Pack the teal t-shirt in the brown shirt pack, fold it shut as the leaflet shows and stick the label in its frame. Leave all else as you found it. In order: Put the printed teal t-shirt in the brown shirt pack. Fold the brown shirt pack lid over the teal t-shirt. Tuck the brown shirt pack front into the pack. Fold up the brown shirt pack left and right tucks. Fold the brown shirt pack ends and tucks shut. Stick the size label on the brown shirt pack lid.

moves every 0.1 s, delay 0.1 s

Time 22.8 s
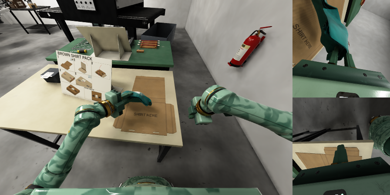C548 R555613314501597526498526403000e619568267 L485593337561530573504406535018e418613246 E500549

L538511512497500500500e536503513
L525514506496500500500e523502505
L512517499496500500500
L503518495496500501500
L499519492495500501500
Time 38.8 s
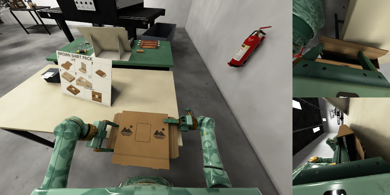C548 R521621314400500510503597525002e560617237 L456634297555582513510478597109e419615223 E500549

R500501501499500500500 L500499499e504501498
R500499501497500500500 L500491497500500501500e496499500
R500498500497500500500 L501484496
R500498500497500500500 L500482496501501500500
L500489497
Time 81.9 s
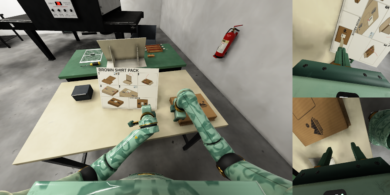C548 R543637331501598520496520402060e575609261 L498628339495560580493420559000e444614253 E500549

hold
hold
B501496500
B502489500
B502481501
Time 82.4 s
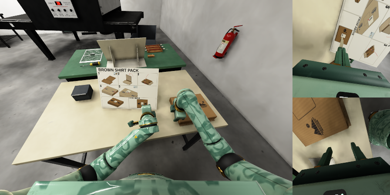C548 R543636331501598520496520402060e576609261 L498628339495560580493420560000e445614253 E500549

B503473501
B505466501
B506460501
B507454502
B507449502
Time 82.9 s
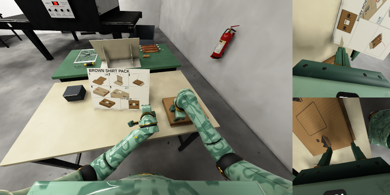C548 R543637331501598520496520402060e575609261 L498628339495560580493420560000e444614253 E500549

B508445502
B508442502
B508440502
B509440502
B509441502
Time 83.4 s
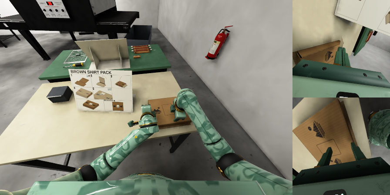C548 R543637331501598520496520402060e572609260 L498628339495560580493420560000e440614253 E500549

B508443502
B507446502
L499499499 B507450502
B507455502
B506460502
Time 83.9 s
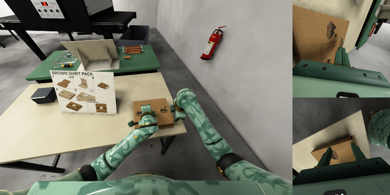C548 R543637331501598520496520402060e575608261 L497628339495560580493420559000e443614253 E500549

B505467501
B503475501
B502482501
B501490500
hold
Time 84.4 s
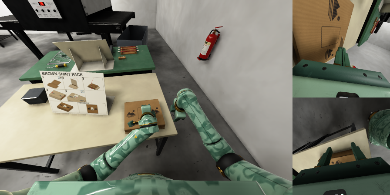C548 R543637331501598520496520402060e574608261 L497628339495560580493420559000e443614253 E500549

hold
hold
hold
hold
R484497511497497506460 L496507499
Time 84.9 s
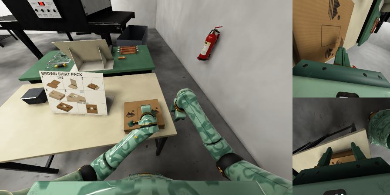C548 R543637331501598520496520402060e575609261 L498628338495560580493420560000e443614253 E500549

R468495522494494511460 L493515499
R462493527493493513460 L491519500
R462493526493493514470 L492519500
R462493525493493515500 L493519499
R462493525493493514500 L493517499
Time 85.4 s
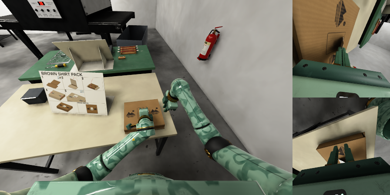C548 R526634343479597507503508400020e567603274 L494637338495560580493420560000e439614252 E500549

R462494523494493514500 L495510499
R463496519494494513500
R464500511497496509500
R464503505
R464507499
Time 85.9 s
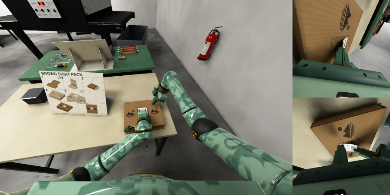C548 R507633353460591494513500401000e554592287 L492640338495560580493420560000e437615251 E500549

R465509496
R466510495500500500500 L500500500
R468509495
R480505496
hold
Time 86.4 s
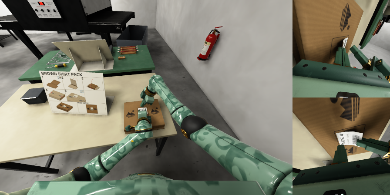C548 R489638351460591494513499401000e542589289 L493640338495560580493420560000e437615251 E500549

hold
hold
hold
hold
R502505498 L500499499500499500500
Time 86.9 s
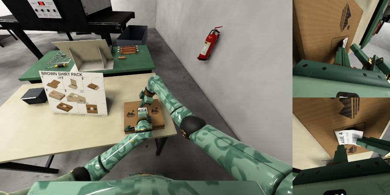C548 R489638351460591495513500401000e542589289 L493640338495560580493420560000e437615251 E500549

R503511497 L500499498
R502513498 L500500498
R501511499 L500500498
R500510500
R500509500 L500499499500500500514
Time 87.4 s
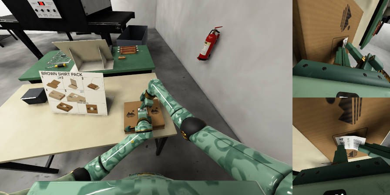C548 R489644350459591494513500401000e543590288 L492640338495560580492420559000e437615251 E500549

R500506500
hold
hold
hold
hold
L500499499
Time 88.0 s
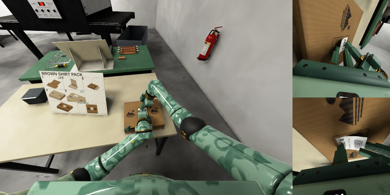C548 R489644351459591495513500401000e542589289 L492640338495560580492420559014e437615251 E500549

L501495493
L501489486
L501486483
R501504499 L498486484500501500536
R501500499 L483487494500505500500e477500497
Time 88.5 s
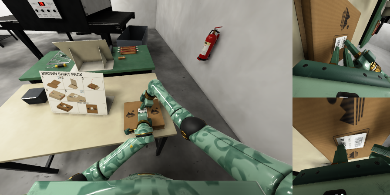C548 R489644351459591495513500401000e542590288 L492635331495560580493420560025e437616246 E500549

R501495499 L466486505500509500500e456496504
R500490500 L458485510500511500500e445491507
R500488497500500500516 L456485509500511500500e442486508
R503492480 L456485508500512500500
R506498465e510532469 L457486506500512500500
